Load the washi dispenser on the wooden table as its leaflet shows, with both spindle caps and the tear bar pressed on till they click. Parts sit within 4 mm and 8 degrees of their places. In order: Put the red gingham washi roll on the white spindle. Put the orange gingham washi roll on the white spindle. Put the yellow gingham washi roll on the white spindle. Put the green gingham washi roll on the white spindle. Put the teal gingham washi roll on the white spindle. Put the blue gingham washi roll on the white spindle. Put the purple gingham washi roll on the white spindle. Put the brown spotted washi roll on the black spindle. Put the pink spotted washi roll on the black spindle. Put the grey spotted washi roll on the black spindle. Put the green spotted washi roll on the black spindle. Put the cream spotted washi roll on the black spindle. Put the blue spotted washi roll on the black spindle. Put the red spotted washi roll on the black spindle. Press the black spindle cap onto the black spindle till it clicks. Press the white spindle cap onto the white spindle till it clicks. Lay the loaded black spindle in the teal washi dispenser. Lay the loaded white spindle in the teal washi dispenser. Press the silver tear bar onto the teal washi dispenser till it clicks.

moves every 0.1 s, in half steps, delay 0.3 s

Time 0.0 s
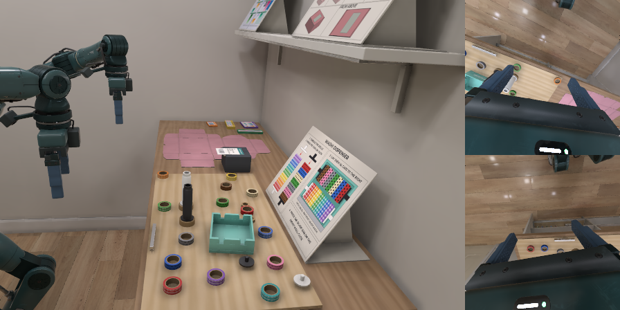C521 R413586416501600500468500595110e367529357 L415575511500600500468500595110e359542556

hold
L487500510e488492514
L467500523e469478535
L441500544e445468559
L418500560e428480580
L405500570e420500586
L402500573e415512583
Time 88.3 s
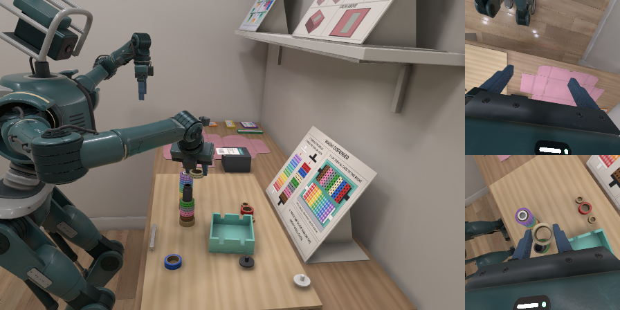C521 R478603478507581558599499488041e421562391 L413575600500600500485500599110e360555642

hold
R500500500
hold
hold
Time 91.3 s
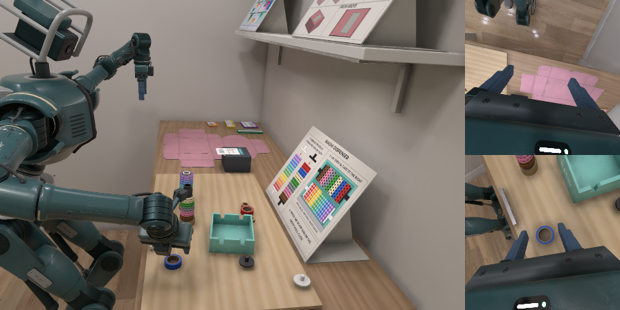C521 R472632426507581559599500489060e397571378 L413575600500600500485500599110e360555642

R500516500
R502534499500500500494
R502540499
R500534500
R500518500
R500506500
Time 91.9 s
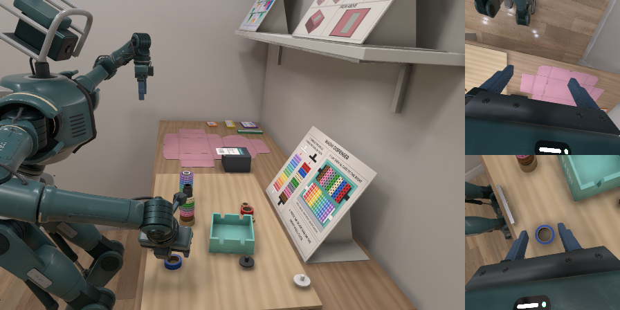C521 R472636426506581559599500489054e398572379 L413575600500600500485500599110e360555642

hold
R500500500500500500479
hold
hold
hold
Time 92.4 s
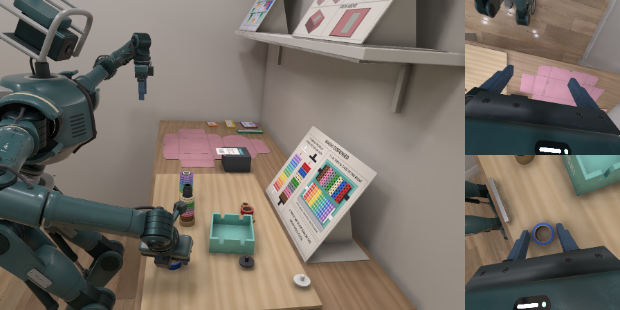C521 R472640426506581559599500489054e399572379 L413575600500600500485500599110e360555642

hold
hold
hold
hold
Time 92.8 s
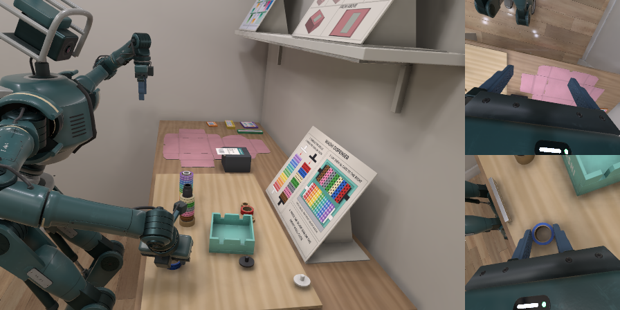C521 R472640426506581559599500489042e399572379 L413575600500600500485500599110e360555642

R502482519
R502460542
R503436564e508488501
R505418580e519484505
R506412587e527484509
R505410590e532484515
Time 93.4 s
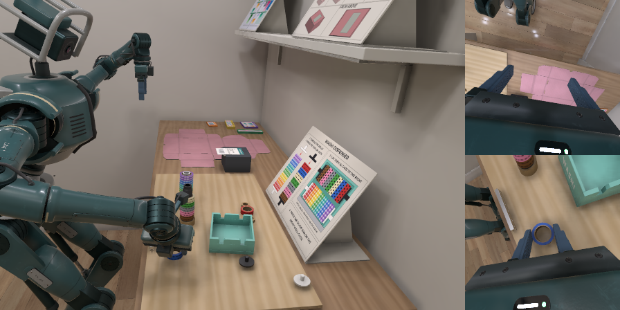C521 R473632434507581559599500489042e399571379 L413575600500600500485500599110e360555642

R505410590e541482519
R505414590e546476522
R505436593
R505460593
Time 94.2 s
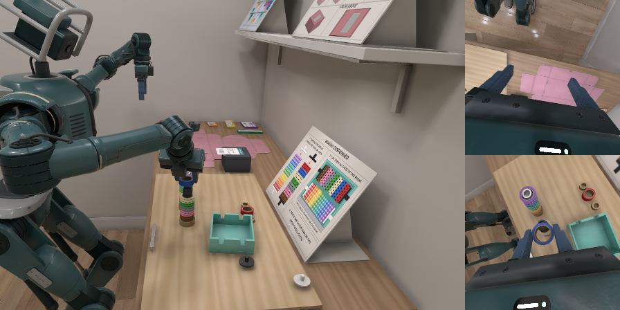C521 R475603473506581558599500489042e418563388 L413575600500600500485500599110e360555642

hold
hold
hold
R500512497
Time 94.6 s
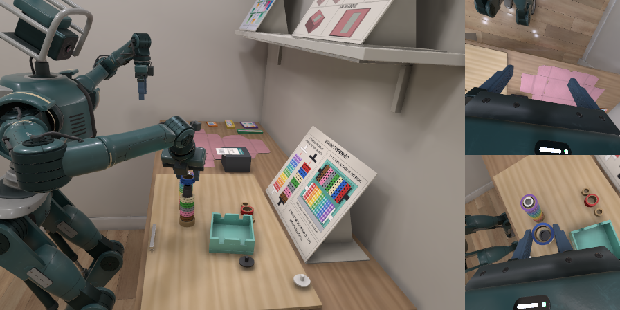C521 R475605476507581559599500489042e419563389 L413575600500600500485500599110e360555642

R499524496
R499532498
R500536500
R500536500
R500532500500500500514
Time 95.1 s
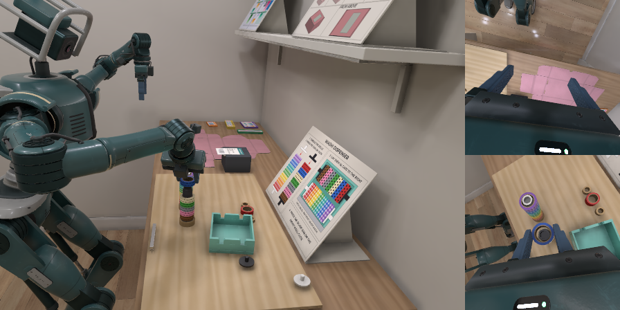C521 R475608475507581559599500489042e419565389 L413575600500600500485500599110e360555642

R499520498500500500512
hold
hold
hold
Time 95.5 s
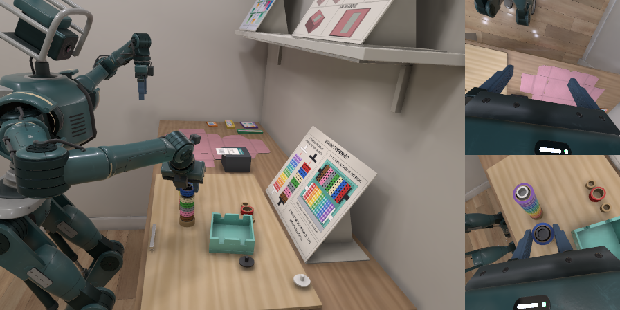C521 R475615475506581559599500489050e419567389 L413575600500600500485500599110e360555642

hold
R504474502
R515452506500500500506e509478508
R550464521497500500500
R585492537493500501500
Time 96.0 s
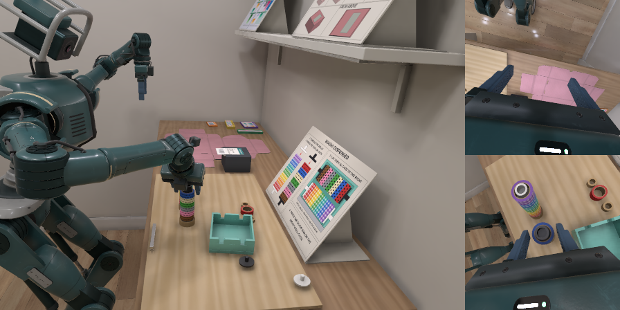C521 R475615475506581559599500489054e419566389 L413575600500600500485500599110e360555642

R599526544491500502500
R602550544490500500500
R603562543489500499500
R603564543489500499500
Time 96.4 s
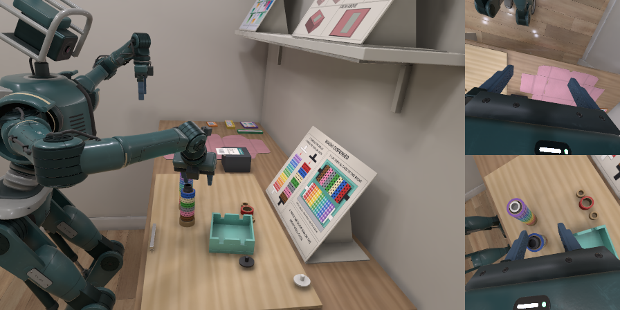C521 R488610481506582556599500489060e432563401 L413575600500600500485500599110e360555642

R595564539492500499500
R587560536493500498500
R565550527
R543536519
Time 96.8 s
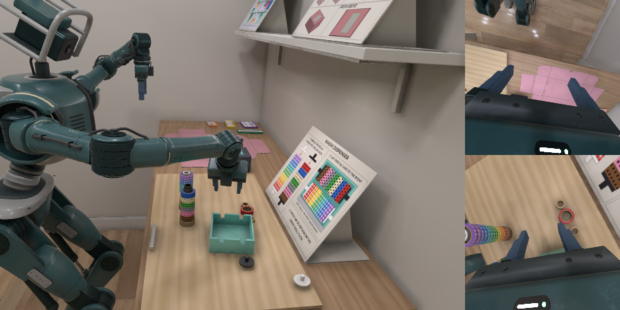C521 R510622490505586550599501490060e447569423 L413575600500600500485500599110e360555642

R525520509
hold
hold
hold
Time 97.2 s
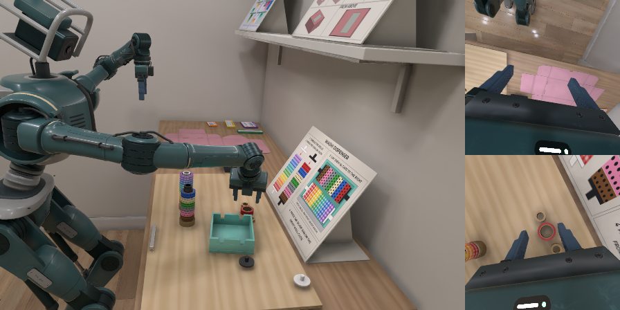C521 R522632495505587548599500490060e451575439 L413575600500600500485500599110e360555642

hold
R497518500
R496534501500500500494
R497540500
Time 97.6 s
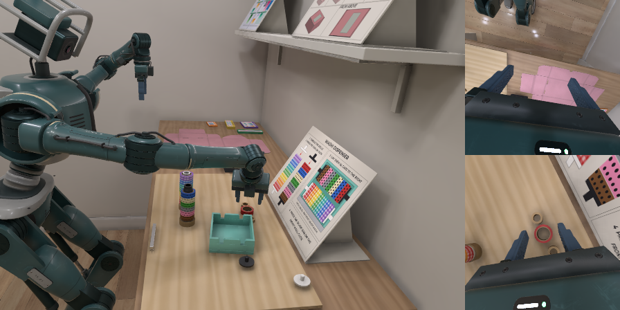C521 R523632495505587548599500490060e451575439 L413575600500600500485500599110e360555642

R500532500
R500520500
hold
hold
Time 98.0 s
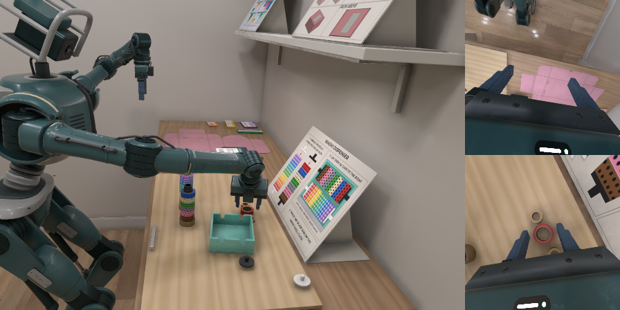C521 R522639495505588548599500490054e451579440 L413575600500600500485500599110e360555642

R498500501500500500479
hold
hold
hold
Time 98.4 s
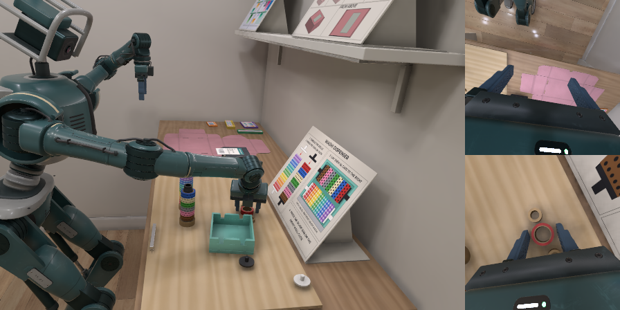C521 R522640495505587548599500490049e451579440 L413575600500600500485500599110e360555642

hold
hold
R483480491
R461460483e487458429
R439436472e474442403
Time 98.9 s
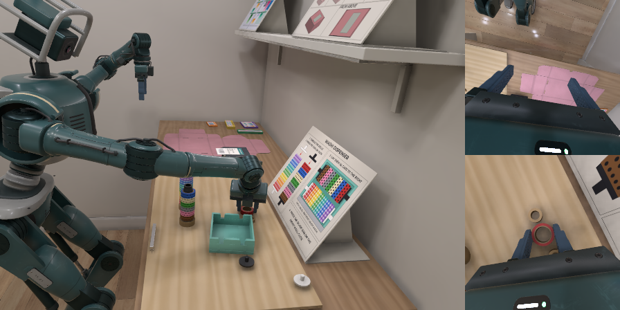C521 R522640495505587548599500490042e451579440 L413575600500600500485500599110e360555642

R423420467e465444398 Le497498500
R413412462
R411410461500500503500
R412410463
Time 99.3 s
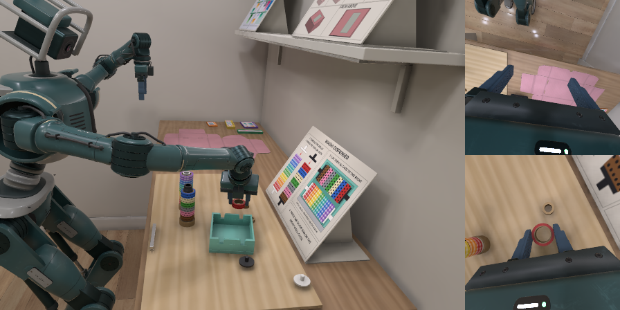C521 R510628490506587548599499489042e446569421 L413576600500600500485500599110e360554642

R415414463
R411432461
R411458461
R431488471
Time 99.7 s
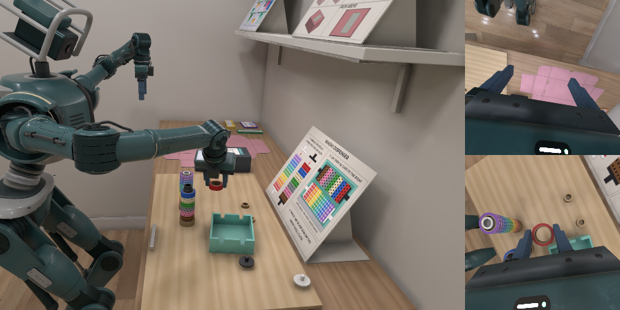C521 R491609482507588548599499489042e434560403 L413575600500600500485500599110e360554642

R457510481
R480512491
hold
hold
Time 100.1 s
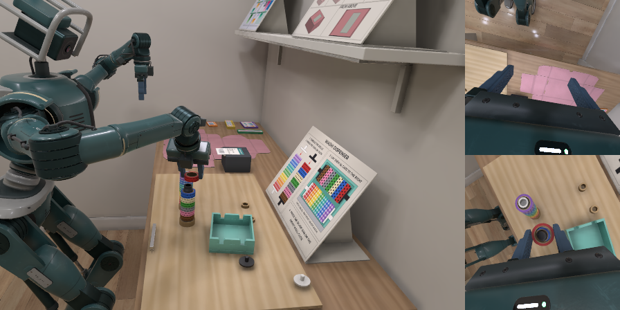C521 R476605476506588548599499489042e423560393 L413575600500600500485500599110e360554642

R500500500
Re500496500
hold
hold
R500502500501500502500
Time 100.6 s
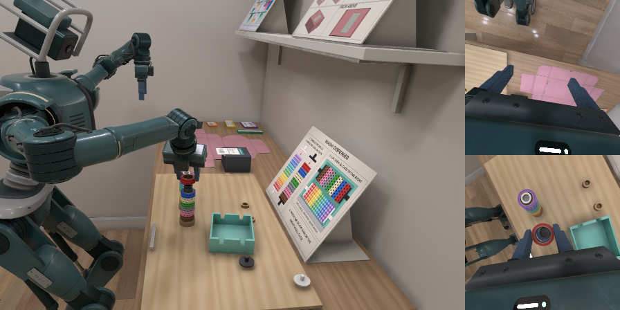C521 R475605475506588548599500489042e423560392 L413575600500600500485500599110e360554642

hold
hold
R500512500
R501526502
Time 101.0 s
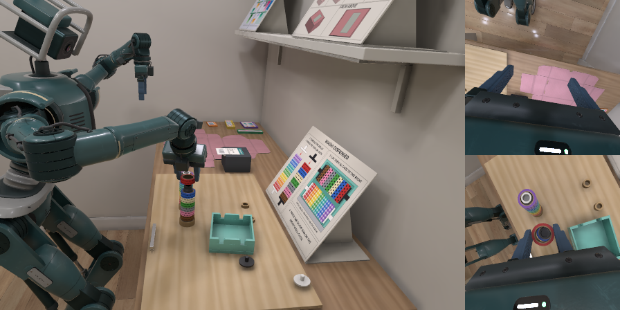C521 R475605475505588548599500489042e423560392 L413576600500600500485500599110e360554642

R501534502
R500532500500500500514
R499520498500500500512
hold
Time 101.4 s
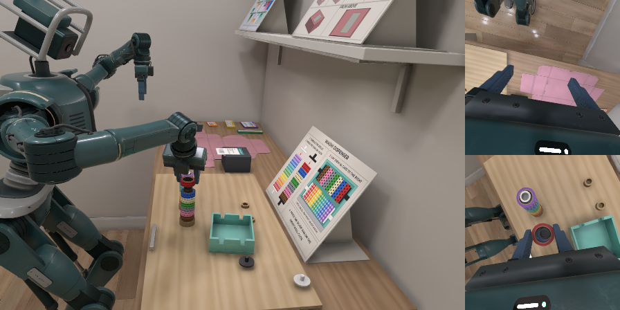C521 R476609475505587548599500489042e423561392 L413575600500600500485500599110e360554642

R500500500
hold
hold
R501486482
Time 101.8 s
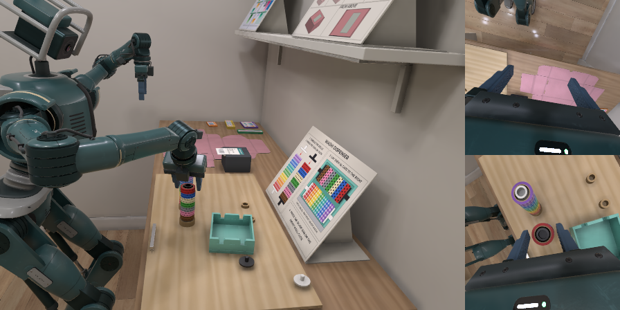C521 R476612475505587548599500489054e423562392 L413575600500600500485500599110e360554642

R506476462500500500478
R527480438502508499500
R552492421503516498500
R569512420504524499500e484502490
R581532428507530499500
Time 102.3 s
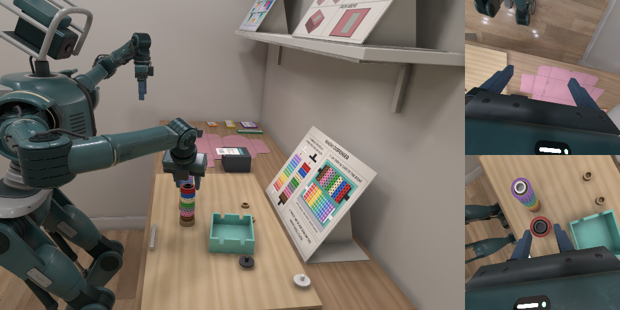C521 R478609467507587548599500487036e419562389 L413575600500600500485500599110e360554642

R589538432508534497500
R591542431508538497500
R588542430506536495500
R586542432505534496500
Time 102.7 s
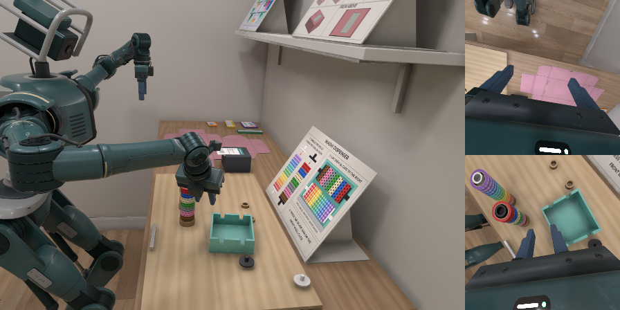C521 R495614451518585550594500466032e418564388 L413575600500600500484500599110e360554642

R579544435505528496500
R566546442502520496500
R546540458500510497500
R529528475
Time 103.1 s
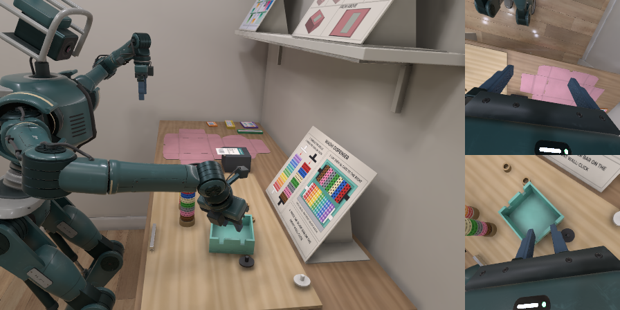C521 R513623436532582549583501445032e423568392 L413575600500600500485500599110e360554642

R514514489
hold
hold
hold
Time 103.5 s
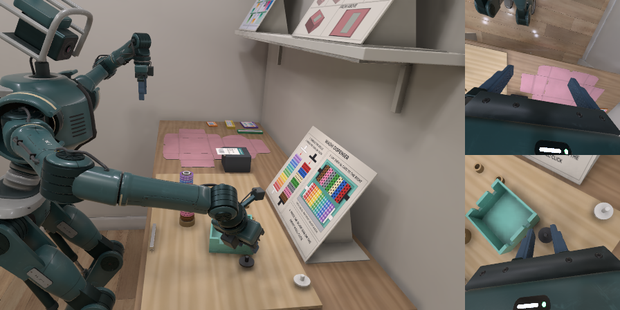C521 R520629429534581547581500441032e427572395 L413575600500600500485500599110e360554642

hold
R500518500
R498534501500500500488
R498538501
R500532500
R501520502
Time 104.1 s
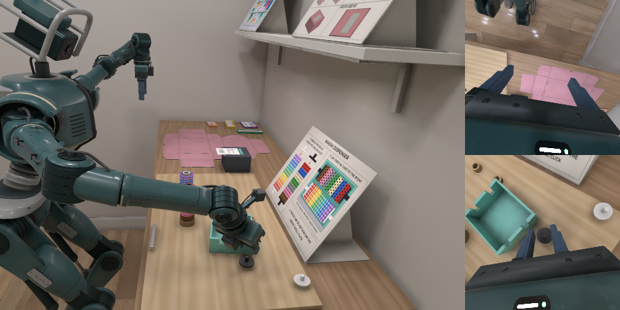C521 R520632429534581547581500441032e427573396 L413575600500600500485500599110e360554642

hold
R500500500
R499500498500500500480
hold
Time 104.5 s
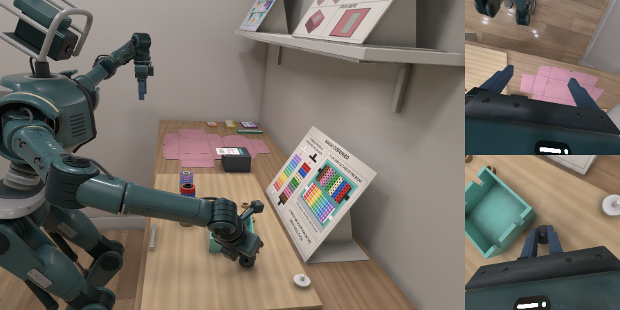C521 R520638430535581547581500441020e428575396 L413575600500600500485500599110e360554642

R500500500
hold
hold
hold
